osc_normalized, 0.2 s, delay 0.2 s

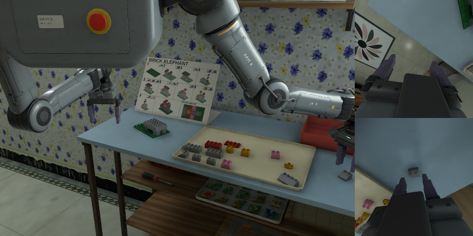R 275 -746 55, 0 1 -100, -84 -55 0, 44. L 447 128 131, 0 0 -100, 0 -100 0, 94. Base. Camera -723 -254 626, 92 7 -38, 8 -100 -1

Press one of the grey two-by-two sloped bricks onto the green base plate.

[0.003, 0.001, -0.027, 0.000, 0.000, 0.000, 0.06, 0.000, 0.000, 0.000, 0.000, 0.000, 0.000, -1.00, 0.000, 0.000, 0.000]
